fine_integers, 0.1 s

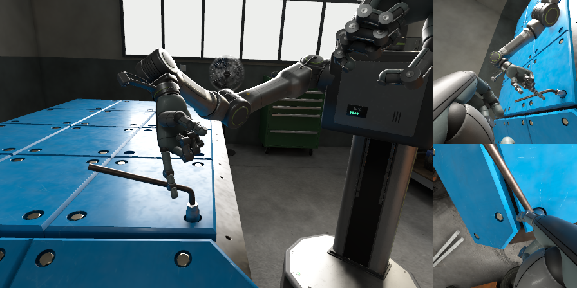R 854 -131 215, 18 97 -19, -3 -19 -98, 87, tips 5 7 147, 32 169 116, 8 54 75, -12 52 66, -26 50 60. L 809 140 380, 46 -31 -84, 16 95 -26, 19, tips 20 -30 128, 20 -82 130, 7 -52 88, -12 -48 78, -26 -47 71. Camera 1207 260 398, -70 -65 -29, -69 73 4
85366,-13147,21478,-17572,1550,-1328,8702,482,688,14684,3177,16940,11608,790,5400,7452,-1172,5163,6578,-2638,5021,6008,80863,14046,37987,1306,26105,-4044,1890,1978,-3008,12805,1994,-8201,13006,733,-5154,8802,-1158,-4809,7842,-2553,-4688,7059

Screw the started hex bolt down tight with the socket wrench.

83522,-16715,21447,-17584,1545,-1329,8728,476,679,14681,3177,16940,11708,792,5398,7461,-1186,5191,6515,-2572,4969,6061,80894,13983,37971,1311,26107,-4047,1908,2022,-2922,12808,1973,-8185,13005,734,-5176,8765,-1160,-4809,7855,-2548,-4723,7076
